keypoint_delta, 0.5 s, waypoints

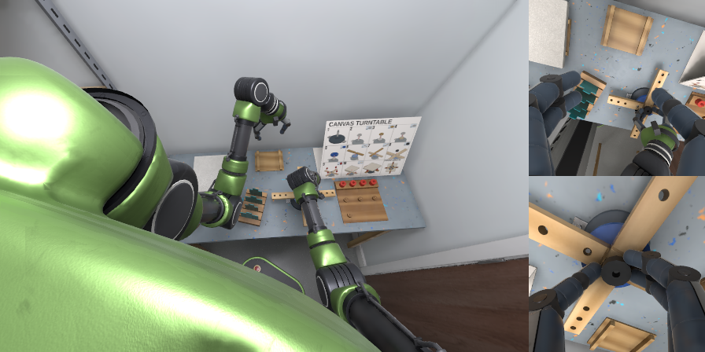R 180 890 372, -1 100 0, -79 -1 -61, 25, tips 0 -24 146, 12 15 147, -12 19 147. L 23 644 517, -5 99 9, 98 2 22, 74, tips 0 46 145, 12 -45 147, -12 -45 147. Base. Camera 979, 0 89 46, 100 0 0

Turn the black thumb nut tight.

R502499498482500465511499547t500526489i500484492m500477491 L500500500505500501496500499t500500500i500500500m500500500 B500500500
